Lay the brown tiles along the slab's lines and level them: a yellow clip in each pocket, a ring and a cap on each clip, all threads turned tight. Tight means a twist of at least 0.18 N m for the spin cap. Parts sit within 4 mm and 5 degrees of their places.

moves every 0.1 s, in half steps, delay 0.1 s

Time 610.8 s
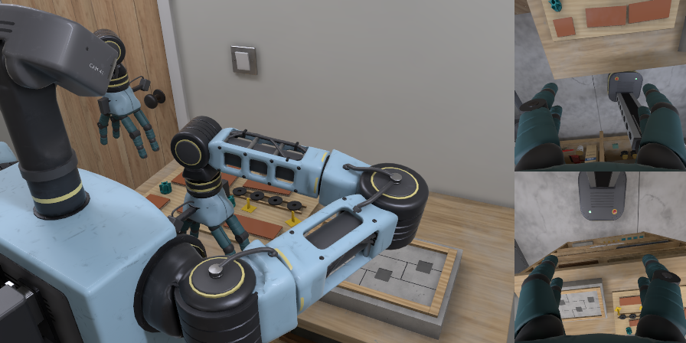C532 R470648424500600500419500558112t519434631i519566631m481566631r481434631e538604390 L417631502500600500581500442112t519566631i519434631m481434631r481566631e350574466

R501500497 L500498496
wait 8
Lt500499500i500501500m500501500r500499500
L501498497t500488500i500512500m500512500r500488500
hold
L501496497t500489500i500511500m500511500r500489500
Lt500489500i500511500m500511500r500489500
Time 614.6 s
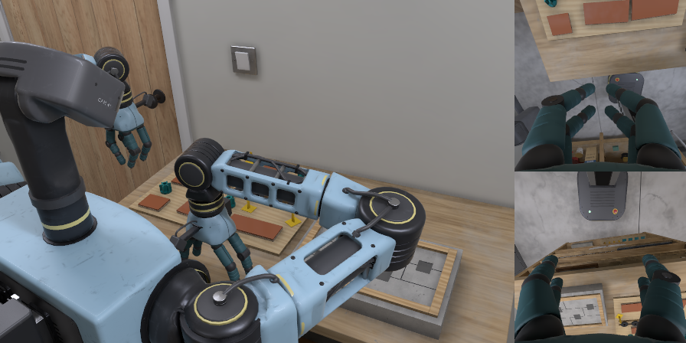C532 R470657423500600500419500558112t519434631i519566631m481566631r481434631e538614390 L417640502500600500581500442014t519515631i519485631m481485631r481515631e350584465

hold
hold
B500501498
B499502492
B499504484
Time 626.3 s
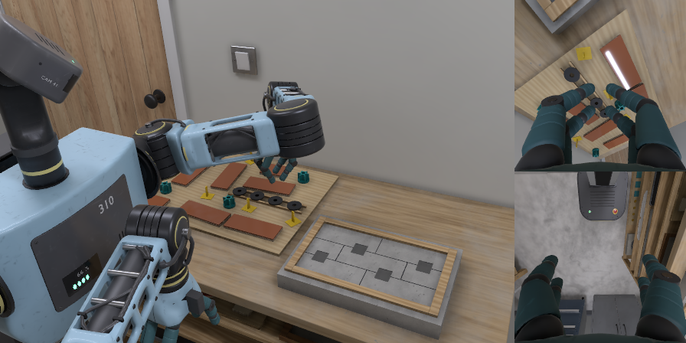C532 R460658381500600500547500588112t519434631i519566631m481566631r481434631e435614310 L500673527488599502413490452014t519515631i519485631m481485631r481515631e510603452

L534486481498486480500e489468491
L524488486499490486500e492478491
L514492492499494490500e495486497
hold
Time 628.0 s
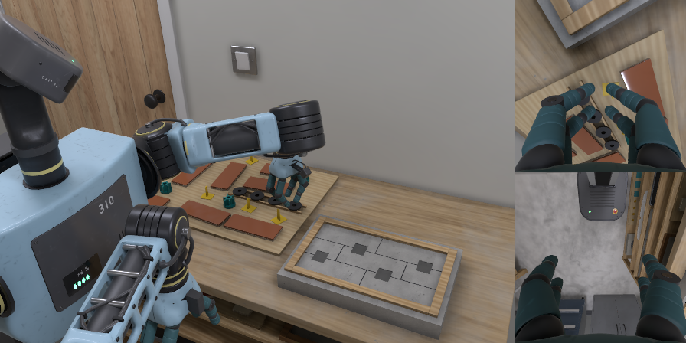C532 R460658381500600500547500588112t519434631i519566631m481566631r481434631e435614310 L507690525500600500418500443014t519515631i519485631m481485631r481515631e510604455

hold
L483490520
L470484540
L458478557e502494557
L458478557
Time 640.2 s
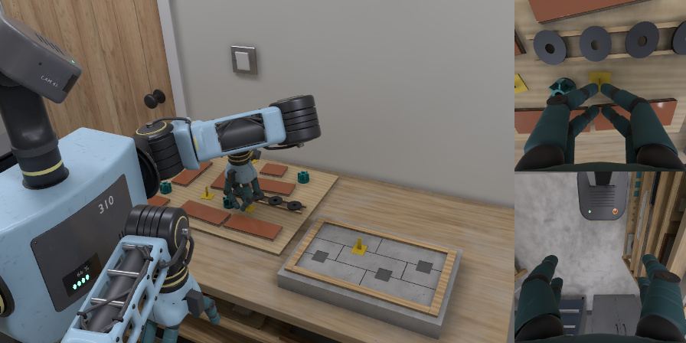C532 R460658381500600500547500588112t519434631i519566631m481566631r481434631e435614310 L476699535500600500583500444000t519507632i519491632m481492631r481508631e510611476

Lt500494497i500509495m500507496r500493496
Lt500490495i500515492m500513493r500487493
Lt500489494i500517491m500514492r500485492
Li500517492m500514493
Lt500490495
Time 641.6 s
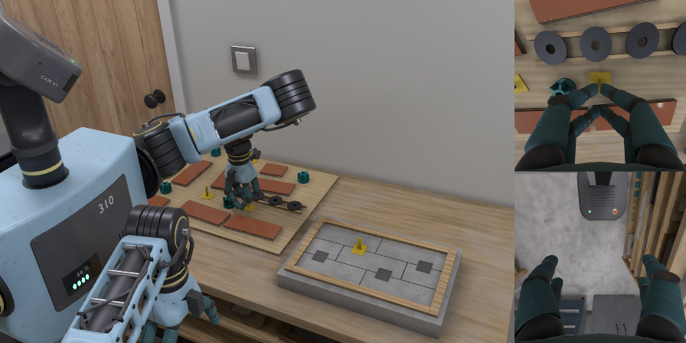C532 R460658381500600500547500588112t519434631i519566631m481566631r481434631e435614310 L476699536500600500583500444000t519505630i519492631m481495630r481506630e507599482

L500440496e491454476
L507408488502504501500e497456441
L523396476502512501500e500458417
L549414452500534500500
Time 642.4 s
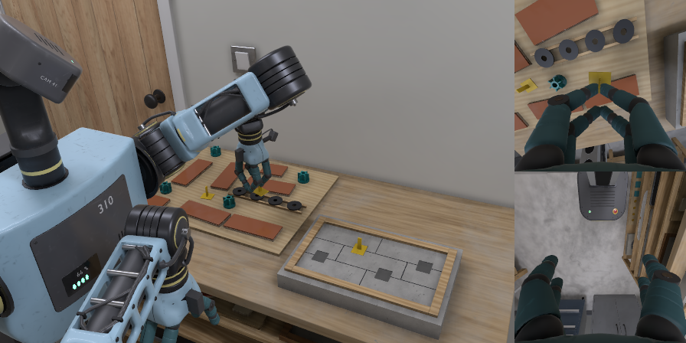C532 R460658381500600500547500588112t519434631i519566631m481566631r481434631e435614310 L485680527500600501569501428000t519505630i519492631m481495630r481506630e503583463

L592500394500586500500e469482401
L583500389500586500500
L575500382499588497500
L567500377499588497500e450484415
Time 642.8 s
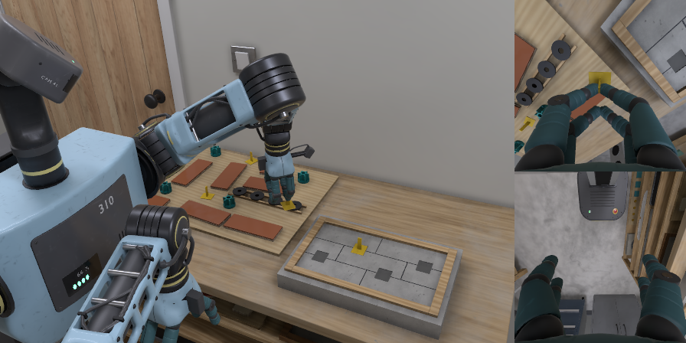C532 R460658381500600500547500588112t519434631i519566631m481566631r481434631e435614310 L503680509500600502520502402000t519505630i519492631m481495630r481506630e499581445

L559502375498586499500e446480429
L550512379498580499500e453486442
L542524392498570499500e466496455
L528540424498546499500
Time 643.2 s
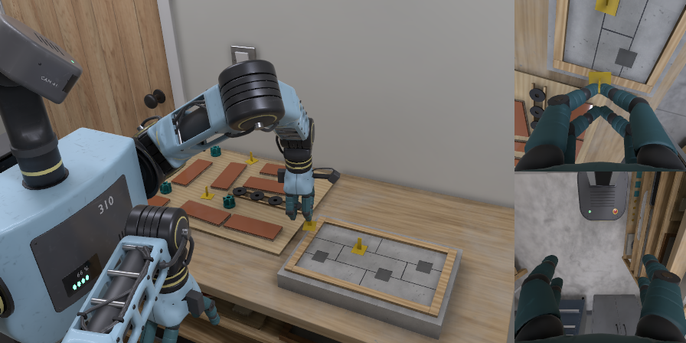C532 R460658381500600500547500588112t519434631i519566631m481566631r481434631e435614310 L514680489501600502472503404000t519505630i519492631m481495630r481506630e491578432

L515548453
L505540480
hold
hold
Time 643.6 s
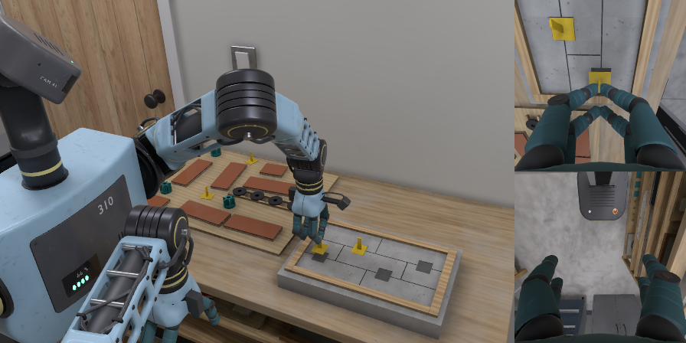C532 R460658381500600500547500588112t519434631i519566631m481566631r481434631e435614310 L518686479502600502453503412000t519505630i519492631m481495630r481506630e490580428

hold
hold
hold
hold
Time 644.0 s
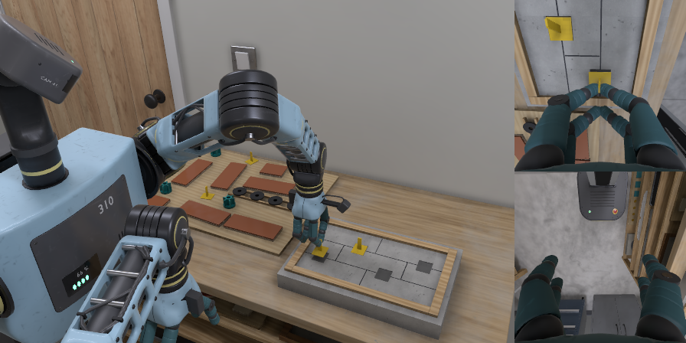C532 R460658381500600500547500588112t519434631i519566631m481566631r481434631e435614310 L518688478502600501453502412000t519505630i519492631m481495630r481506630e490581429

hold
L500498500
hold
hold
L499500502
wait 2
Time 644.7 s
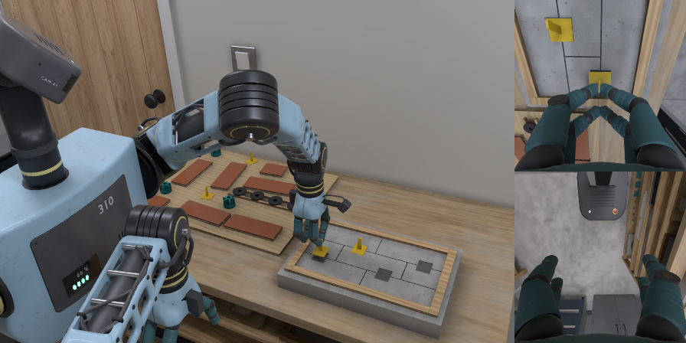C532 R460658381500600500547500588112t519434631i519566631m481566631r481434631e435614310 L519688478502600501453502412000t519505630i519492631m481495630r481506630e490581429

L498500499501500498500
L497506498501500491500
L492514498504500486500
L491516499503500483500
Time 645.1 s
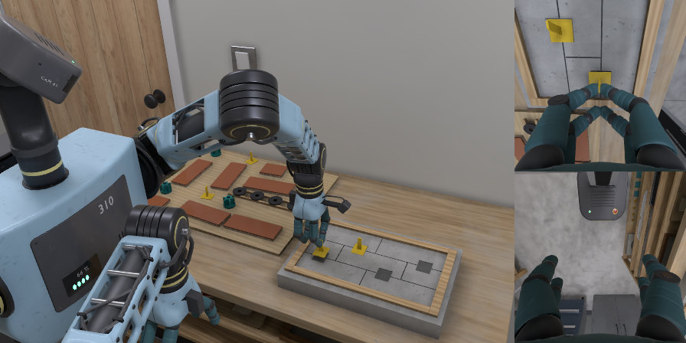C532 R460658381500600500547500588112t519434631i519566631m481566631r481434631e435614310 L519689478504600502453503412000t519505630i519492631m481495630r481506630e491581429

L489516498504500486500
L493512500503500490500e501494510
L494508499
L496504500t500491496i500518491
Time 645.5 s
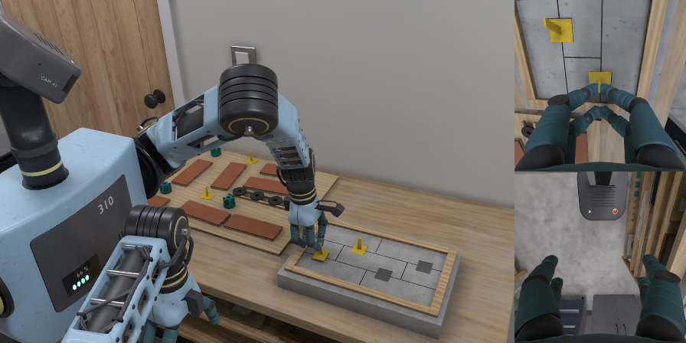C532 R460658381500600500547500588112t519434631i519566631m481566631r481434631e435614310 L518691478512599504453509412000t519505630i519492631m481495630r481506630e490579430

L494502499
L496500500499500502500
L496500500499500506500
L500500500498500511500
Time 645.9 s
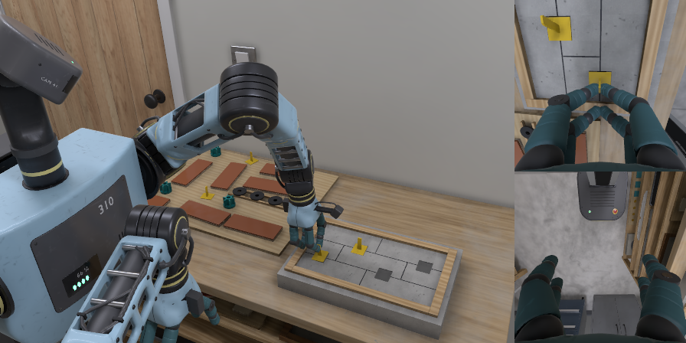C532 R460658381500600500547500588112t519434631i519566631m481566631r481434631e435614310 L518692478512599504454509412000t519506631i519492631m481495630r481506630e491579431

L502500501496500514500t500493497i500513494m500510495r500489495
L502500501t500497499i500505498m500504498r500496498
L499500502499500506500t500501500i500499500m500499500r500501500
Lt500503500i500497500m500497500r500503500
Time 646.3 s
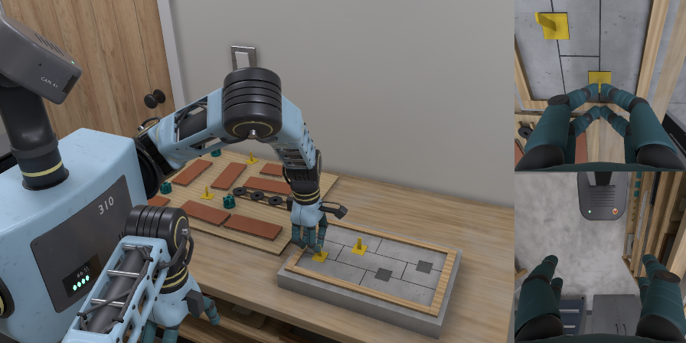C532 R460658381500600500547500588112t519434631i519566631m481566631r481434631e435614310 L518692478505600502453504412000t519506631i519492631m481494630r481506630e492581431

Lt500505500i500495500m500495500r500505500
Lt500509499i500493499m500494500r500506500
Lt500507500i500495500m500494501r500506501
Lt500504500i500498500
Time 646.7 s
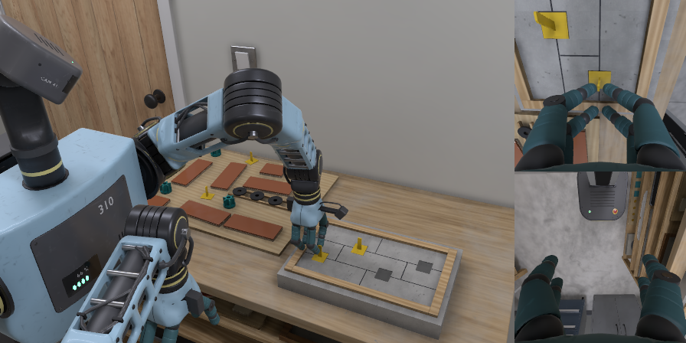C532 R460658381500600500547500588112t519434631i519566631m481566631r481434631e435614310 L518692478505600502453504412011t519513631i519486631m481489630r481511631e492581430

hold
Lm500498500
Lr500501500
Lm500499500
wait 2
L497478501
L497458501
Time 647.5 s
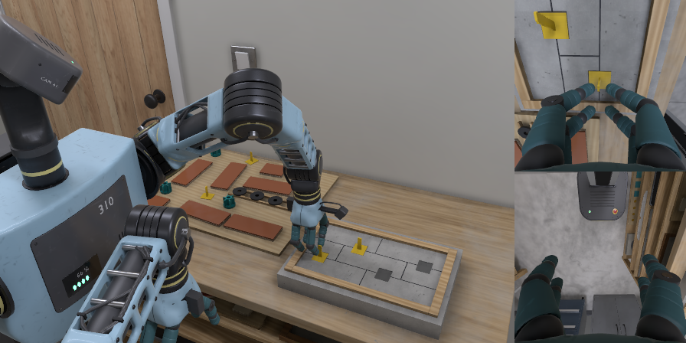C532 R460658381500600500547500588112t519434631i519566631m481566631r481434631e435614310 L518692478505600502453504412014t519515631i519485631m481485631r481515631e492581430

L496440502
L491438511500496500500e471474490
L479454541500482500500e493480512
L467474573499464502500e517488538
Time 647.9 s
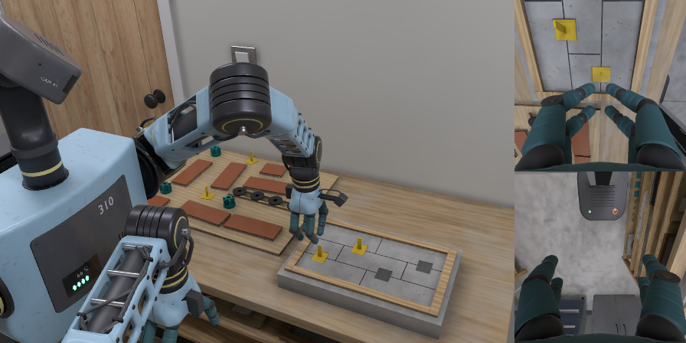C532 R460658381500600500547500588112t519434631i519566631m481566631r481434631e435614310 L517683479505600502454504411014t519515631i519485631m481485631r481515631e487578428

L453492605499448502500e541500561
L446502621499438502500e551508576
L437504625499434502500e552512586
L429504623499432502500e549516591
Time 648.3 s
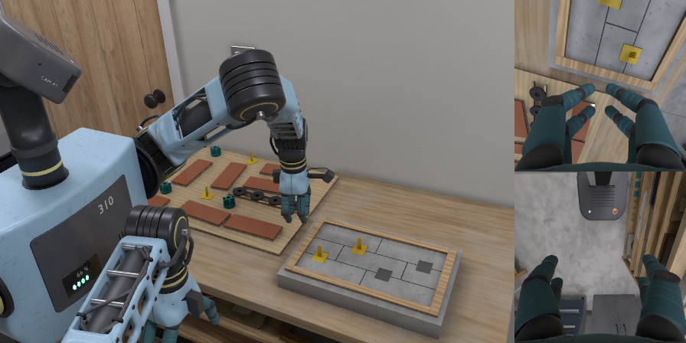C532 R460658381500600500547500588112t519434631i519566631m481566631r481434631e435614310 L510681496504600502481503402014t519515631i519485631m481485631r481515631e492576437

L420504618501432503500e543516594
L413504614501432503500
L404504606501432503500
L398504600500432500500
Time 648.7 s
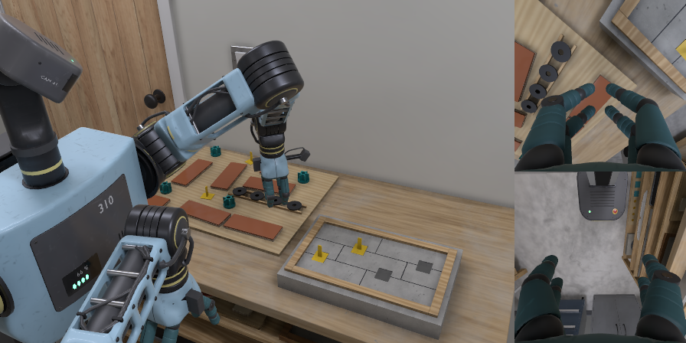C532 R460658381500600500547500588112t519434631i519566631m481566631r481434631e435614310 L497682515501600502520501402014t519515631i519485631m481485631r481515631e499578454

L390504594500432500500
L384504588500432500500e504524604
L382504584501432503500e498528607
L379504580499432502500
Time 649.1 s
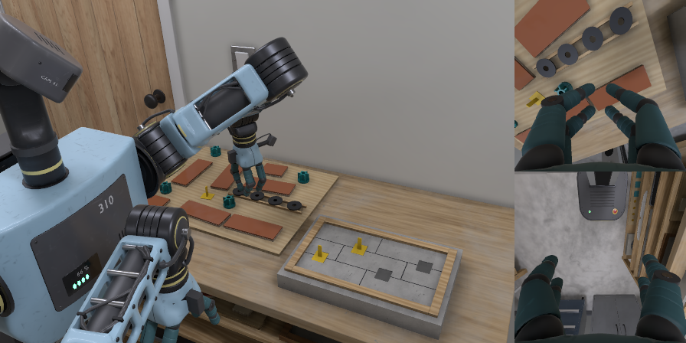C532 R460658381500600500547500588112t519434631i519566631m481566631r481434631e435614310 L479683531501600501557500418014t519515631i519485631m481485631r481515631e502582471

L379504580499432502500
L380506579500434500500
L383508578500434500500
L391514573500438500500
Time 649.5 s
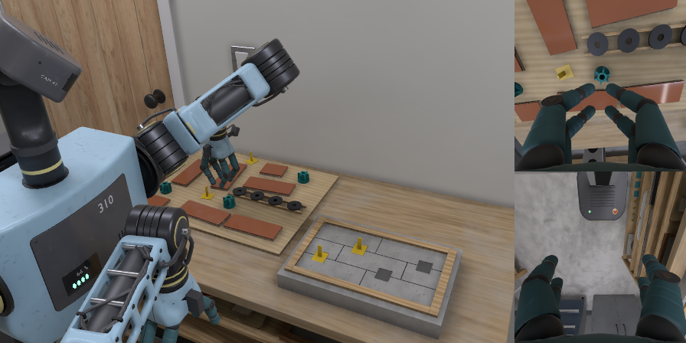C532 R460658381500600500547500588112t519434631i519566631m481566631r481434631e435614310 L460684544500600500584500445014t519515631i519485631m481485631r481515631e500588490

L418528554500456500500
L448542534502476501500
L475536515
hold
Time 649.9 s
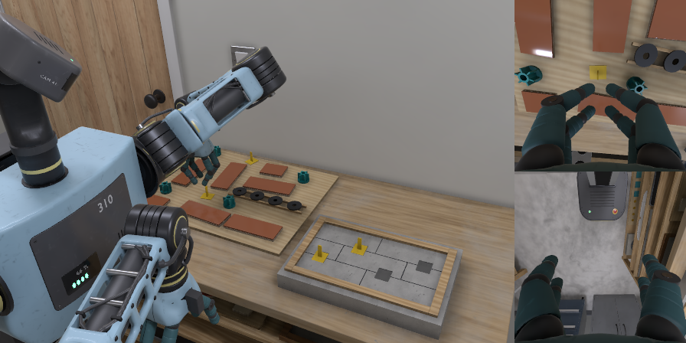C532 R460658382500600500547500588112t519434631i519566631m481566631r481434631e435614310 L447689553500600499594499467014t519515631i519485631m481485631r481515631e494596505

hold
hold
hold
hold
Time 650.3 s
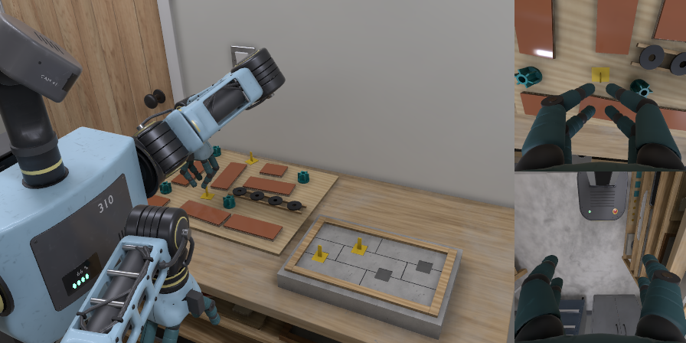C532 R460658381500600500547500588112t519434631i519566631m481566631r481434631e435614310 L446690553500600500594500467014t519515631i519485631m481485631r481515631e493597507

L500518500500498500500
L500536500
L498548499
L496546500
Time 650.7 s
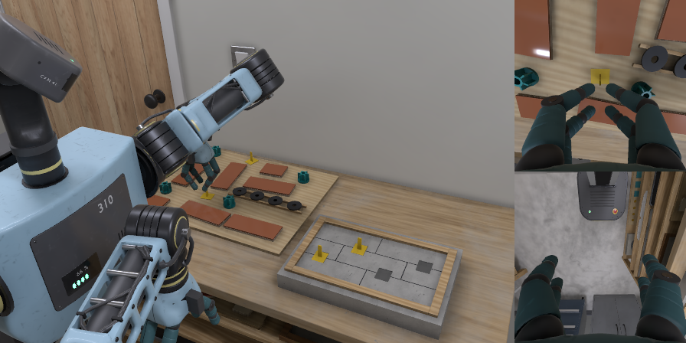C532 R460658381500600500547500588112t519434631i519566631m481566631r481434631e435614310 L447694554500600500595500468014t519515631i519485631m481485631r481515631e492598507

L498532499
hold
hold
Lt500496500i500505500m500504500r500495500
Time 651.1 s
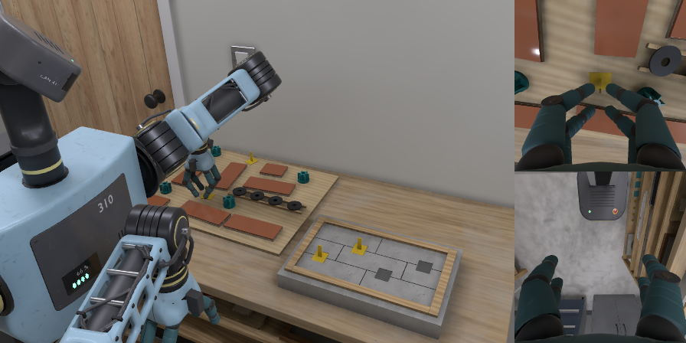C532 R460658382500600500547500588112t519434631i519566631m481566631r481434631e435614310 L447699554500600500595500468014t519515631i519485631m481485631r481515631e491600510

hold
Lt500495500i500505500m500504500r500495500
Lt500495500i500505500m500504500r500494500
Lt500495500i500505500m500504500r500495500
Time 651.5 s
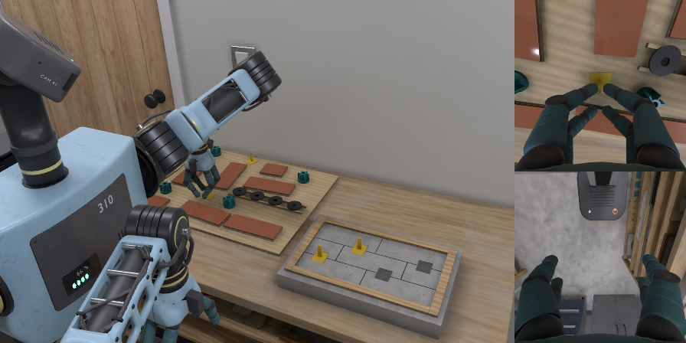C532 R460658381500600500547500588112t519434631i519566631m481566631r481434631e435614310 L447699554500600500595500468005t519511631i519490631m481489631r481510631e491600510

Lt500495500i500505500m500504500r500495500
Lt500501500i500501500m500504500
Lt500499499i500502499m500501500r500498499
Lt500495497i500509496m500506497r500493496
Lt500490496i500514493m500512494r500487493
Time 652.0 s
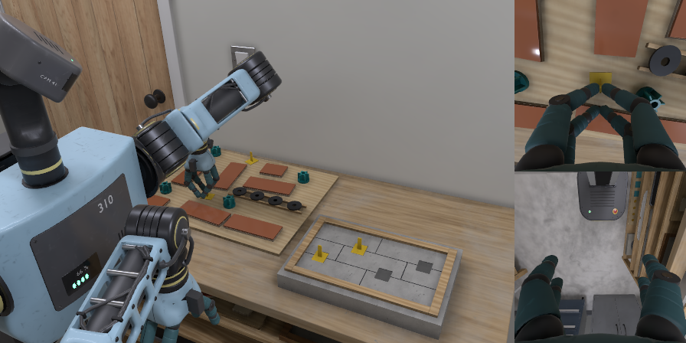C532 R460658381500600500547500588112t519434631i519566631m481566631r481434631e435614310 L447699554500600500595500468001t519509631i519492632m481492631r481506632e491600510

Lt500488495i500517491m500515492r500484491
Lr500485492
hold
L496484500
L496456500t500490496
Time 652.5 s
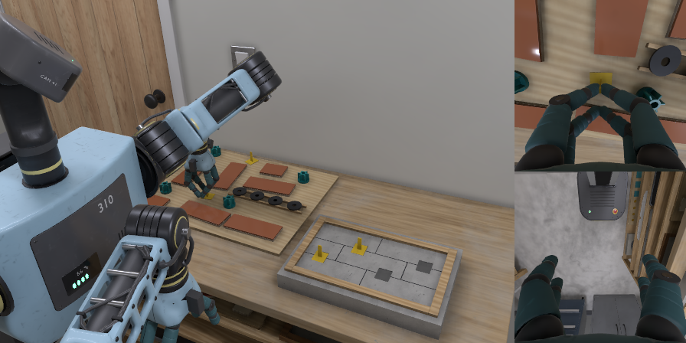C532 R460658381500600500547500588112t519434631i519566631m481566631r481434631e435614310 L447699554500600500595500468000t519507630i519493631m481493630r481504630e491600510

L503422495
L517394487501504498500e526458448
L540400470500514500500
L569428450500528500500
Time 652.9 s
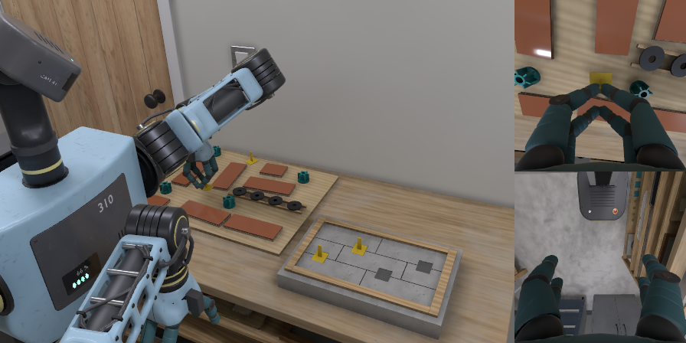C532 R460658382500600500547500588112t519434631i519566631m481566631r481434631e435614310 L447689553500600500595500468000t519507631i519493631m481493630r481504630e494596505

L594460434500540500500
L606484425500546500500
L611494421498550499500
L611498421498550499500
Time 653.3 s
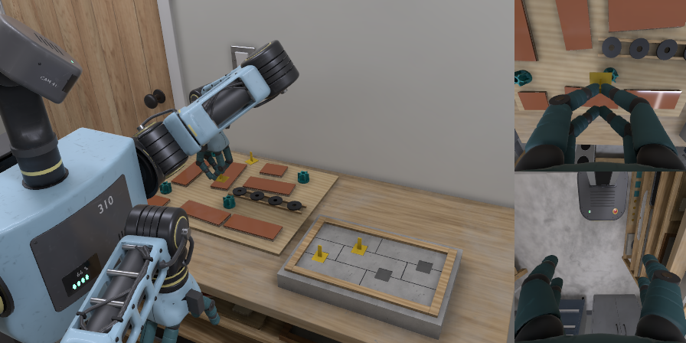C532 R460658381500600500547500588112t519434631i519566631m481566631r481434631e435614310 L461680544500600502587501450000t519507631i519493631m481493630r481504630e500588489

L610500418498552499500e511470389
L608500417500552500500e503474388
L609500413500550500500e496478391
L605498411500550500500
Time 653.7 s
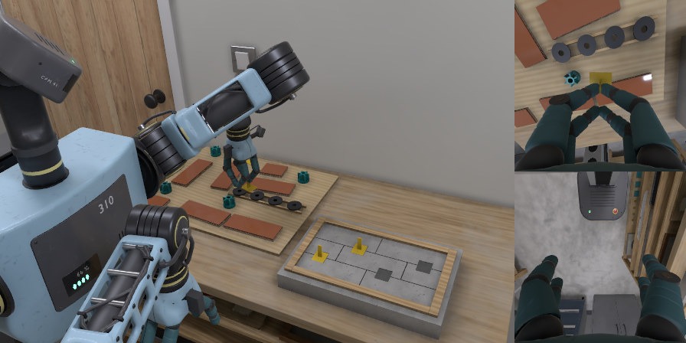C532 R460658381500600500547500588112t519434631i519566631m481566631r481434631e435614310 L480680531500600502569501427000t519507631i519493631m481493630r481504630e503584470

L603498410500550500500
L602498409501552498500
L601500406499552497500e476496410
L600500403499550497500e472498417
